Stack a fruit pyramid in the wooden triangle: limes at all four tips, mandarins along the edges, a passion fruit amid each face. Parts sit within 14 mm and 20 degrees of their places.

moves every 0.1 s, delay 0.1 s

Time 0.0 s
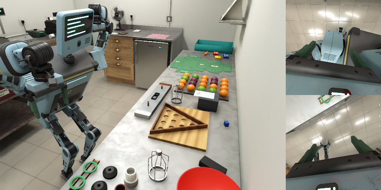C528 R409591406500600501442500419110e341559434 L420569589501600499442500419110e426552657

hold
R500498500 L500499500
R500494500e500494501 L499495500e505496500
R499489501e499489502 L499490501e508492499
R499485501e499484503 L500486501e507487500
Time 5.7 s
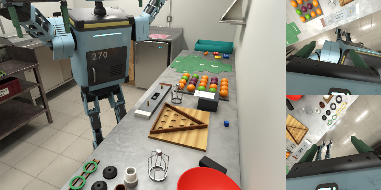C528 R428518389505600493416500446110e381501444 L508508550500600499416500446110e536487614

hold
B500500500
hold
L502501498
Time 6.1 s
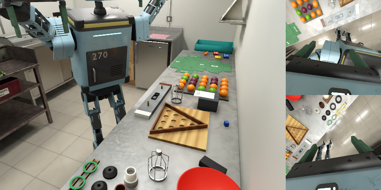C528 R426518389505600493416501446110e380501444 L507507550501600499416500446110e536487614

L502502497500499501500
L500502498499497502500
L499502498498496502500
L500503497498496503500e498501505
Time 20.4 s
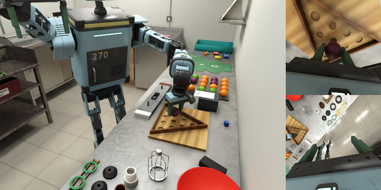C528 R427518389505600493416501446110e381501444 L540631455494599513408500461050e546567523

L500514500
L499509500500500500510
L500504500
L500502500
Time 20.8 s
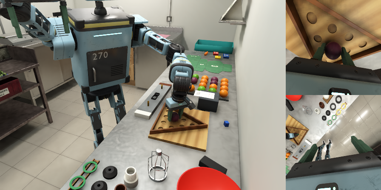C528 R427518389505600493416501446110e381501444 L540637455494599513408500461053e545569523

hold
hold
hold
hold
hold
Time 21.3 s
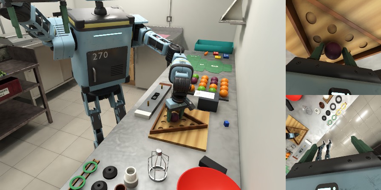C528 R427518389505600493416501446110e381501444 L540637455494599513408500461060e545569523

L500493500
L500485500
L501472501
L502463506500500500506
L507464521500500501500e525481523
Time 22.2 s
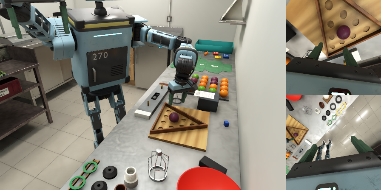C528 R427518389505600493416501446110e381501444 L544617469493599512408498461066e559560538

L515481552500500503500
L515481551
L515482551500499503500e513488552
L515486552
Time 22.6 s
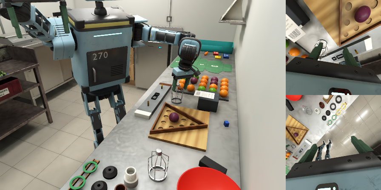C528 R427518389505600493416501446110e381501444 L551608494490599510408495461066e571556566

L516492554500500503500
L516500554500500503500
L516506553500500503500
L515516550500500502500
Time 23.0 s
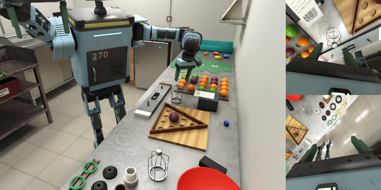C528 R427518389505600493416501446110e381501444 L558605517486599509409491461066e572554591

L513525546499500502500
L513530545499500502500
L513530544500500502500
L511527539500500502500
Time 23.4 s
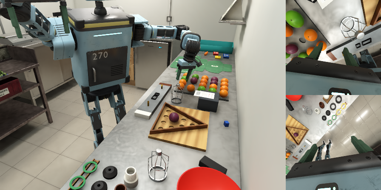C528 R427518389505600493416501446110e381501444 L564616537483598508409488461066e567553610

L509522531
L507515522
L504509513500500500500
L502504506
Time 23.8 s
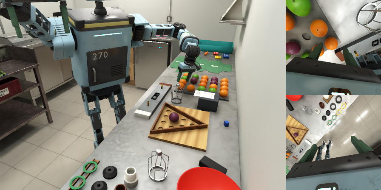C528 R427518389505600493416501446110e381501444 L568624549482598508409486461066e564551618

hold
hold
hold
L499504500
L498509500500500501497
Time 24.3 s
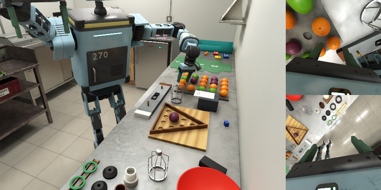C528 R427518389505600493416501446110e381501444 L568625550482598508409486461066e564551618

L496515501
L495519501500500500497
L496519501500500500500
L497517501500500500497
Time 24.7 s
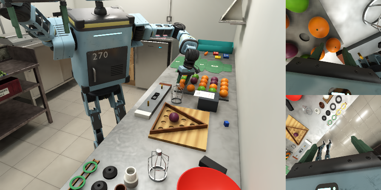C528 R427518389505600493416501446110e381501444 L567632550481598508409486461060e564553617

L497512501
L498507500
L499503500
hold
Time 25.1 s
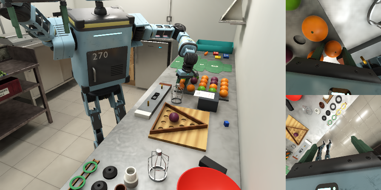C528 R427518389505600493416501446110e381501444 L566636550481598508409486461057e565554616

hold
L500499500500500500492
hold
L500500500
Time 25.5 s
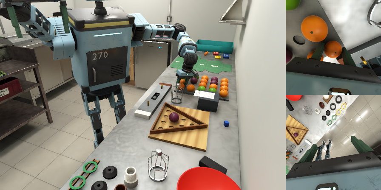C528 R427518389505600493416501446110e381501444 L566637551481598508409486461052e565554616

L500500500500500500492
hold
L500500500500500500492
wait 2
L500494500
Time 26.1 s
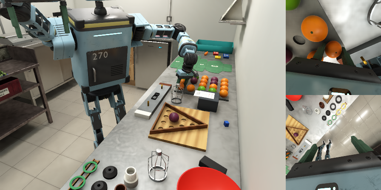C528 R427518389505600493416501446110e381501444 L566637551481598508409486461050e565554616

L501485500
L501472500
L500462498
L496456488502500500500
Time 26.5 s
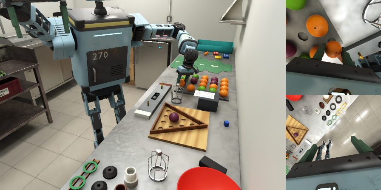C528 R427518389505600493416501446110e381501444 L566626550482598508409486461050e564551618

L491457477503501499500
L486463466503502499500
L484468459503501499500e515504461
L483470456503501499500e515501453
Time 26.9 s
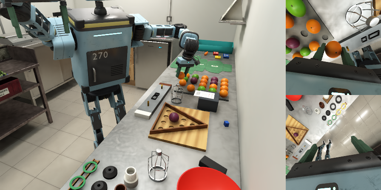C528 R427518389505600493416501446110e381501444 L561611539483598511408488462050e566552612

L482471456503501499500e513499449
L481478454503502499500
L481485452503502498500
L480493450
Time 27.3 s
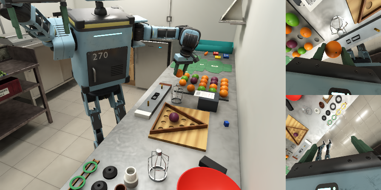C528 R427518389505600493416500446110e381501444 L552599517485597517407492464050e572553583

L479502450502501499500
L479512451503502499500
L480521453503502498500
L481525455502501498500e484508450
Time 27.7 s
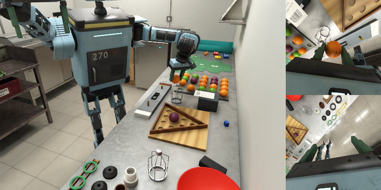C528 R427518389505600493416500446110e381501444 L544602498487597521406495465050e570555564

L482526455502501499500e481508451
L482526455502502499500e477509452
L482527456502501499500
L485522461501501498500
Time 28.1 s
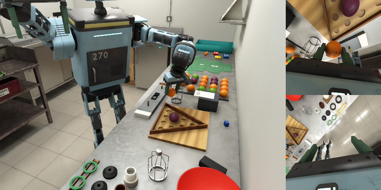C528 R427518389505600493416500446110e381501444 L536613479489596526406498467050e562559542

L488519468
L491513478500501499500
L495508487
L498504495
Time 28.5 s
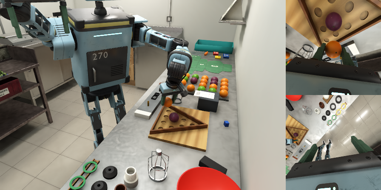C528 R427518389505600493416501446110e381501444 L531620466491596527405500468050e550563526

hold
hold
L500505500
L500511500
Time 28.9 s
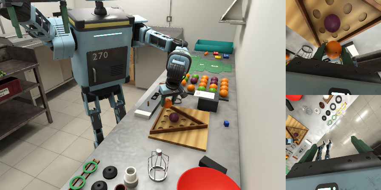C528 R427518389505600493416501446110e381501444 L531621466491596527405500468050e550563526

L500519500
L500523500
L499523501
L500519501500500501500
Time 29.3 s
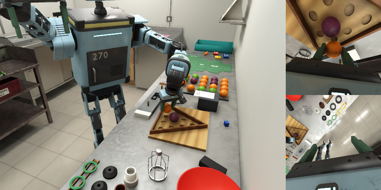C528 R427518389505600493416501446110e381501444 L531629466491596527405500468050e548567526

L500514500
L500509500500500500510
hold
L499502499
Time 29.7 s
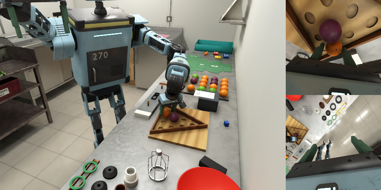C528 R427518389505600493416501446110e381501444 L531634466490596527405500468059e547570526

hold
hold
L498497499
L498489500
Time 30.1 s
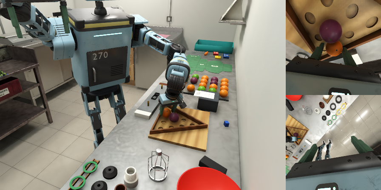C528 R427518389505600493416501446110e381501444 L531634466490596527405499468059e547570526

L501476502e507485503
L505466507499500500506
L514467520498500500500
L522473533498501500500
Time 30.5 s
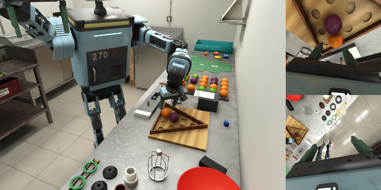C528 R427518389505600493416501446110e380501444 L532623468490596526405499468066e550565528

L527476539497501500500
L527477539497501500500
L527478540497501499500e524486547
L527479540497501500500e520486548
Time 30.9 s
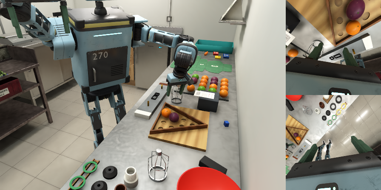C528 R427518389505600493416501446110e381501444 L545612487492597521405498470066e566559550

L527480540496501500500e517488549
L528483541496501500500
L528490542497501500500
L529497543497501500500
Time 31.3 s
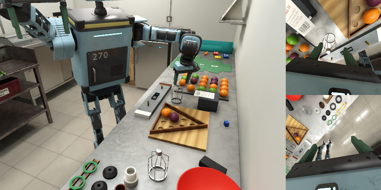C528 R427518389505600493416501446110e381501444 L555605502492599515404497471066e571555567

L528508542496501499500
L528516541496501499500
L526522539496501500500
L525525538496501500500
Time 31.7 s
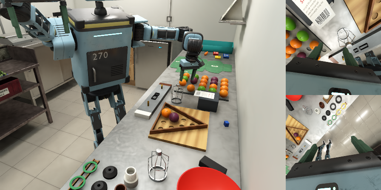C528 R427518389505600493416501446110e381501444 L569611523493599509404496473066e571555594

L525526538497500500500
L524526537497500500500
L521523532497501499500
L518518525498501499500
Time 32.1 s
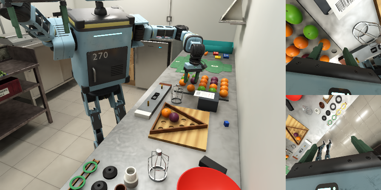C528 R427518389505600493416501446110e381501444 L579622538494600504404495474066e567554610

L512512517
L507508510
L503503505
L501501502
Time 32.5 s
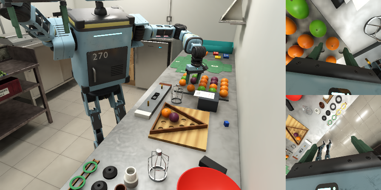C528 R427518389505600493416501446110e381501444 L583625543494600503403495475066e566553613

hold
hold
L500504500
L499509500499500500497
L499516500
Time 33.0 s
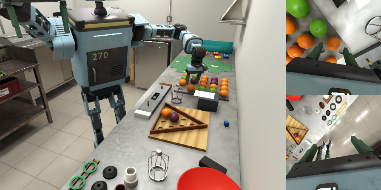C528 R427518389505600493416501446110e381501444 L583627543494600503403495475063e566554613

L499521501
L499522500500500501497
L499519500500500501494
L499513500
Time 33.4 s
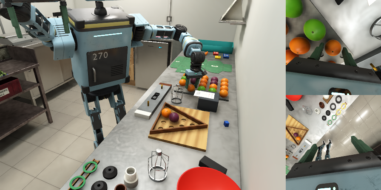C528 R427518389505600493416501446110e381501444 L583636544493600503403494475057e566556611

L500507501
L500503500
hold
hold
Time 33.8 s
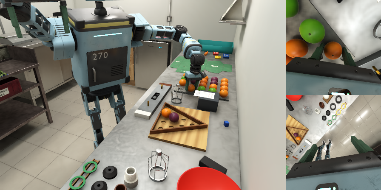C528 R427518389505600493416501446110e381501444 L582638544493600503403494475057e567556611

L500500500500500500492
hold
hold
L500500500500500500492
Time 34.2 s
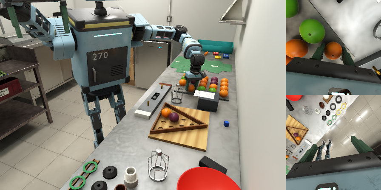C528 R427518389505600493416501446110e381501444 L583638544493600502403494475052e567556611

hold
L500500500500500500492
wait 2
L500494500
L500487500
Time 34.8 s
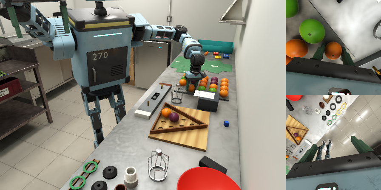C528 R427518389505600493416501446110e381501444 L582637544493600503403494475051e566556611

L500475500
L499465499500502500500
L496458491499506499500
L492457482499510500500
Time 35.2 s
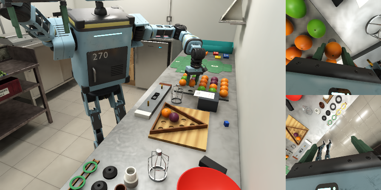C528 R427518389505600493416501446110e381501444 L582626543494600502403495477051e566554613

L486463471499512500500e507496483
L482470462498514500500
L480473458498515499500
L479474459498515499500
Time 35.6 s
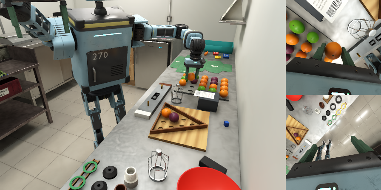C528 R427518389505600493416501446110e381501444 L574609528495600501400495499051e569552603

L479475458497516500500
L479478456497516500500
L478487455498516500500
L477496453498516499500e502500454
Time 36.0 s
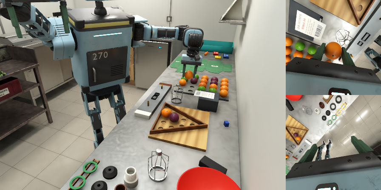C528 R427518389505600493416500446110e381501444 L565600509495600498403496523051e572553586

L476507454497516499500e500503455
L477515456497516500500e497507458
L479524459498516500500
L480526459497515499500
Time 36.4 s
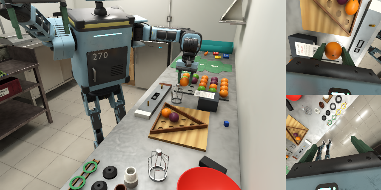C528 R427518389505600493416501446110e381501444 L555606489495600496411497546051e571556567

L480531461497514499500
L481530463497513500500
L483525468498511500500
L487520474499508500500
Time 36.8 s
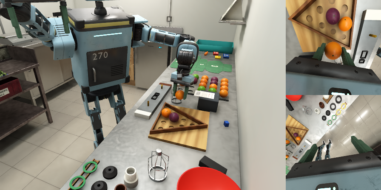C528 R427518389505600493416501446110e381501444 L547618474495600494422499562051e566562552

L491514482499505499500
L495508489
L498503495499501500500
L499501499
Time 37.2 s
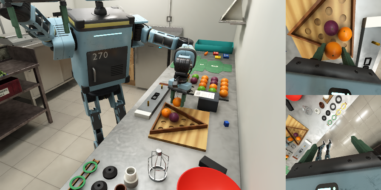C528 R427518389505600493416501446110e381501444 L544622468495600493425501566051e563565546

hold
hold
L500505500
L500511500
L500519500e498505498
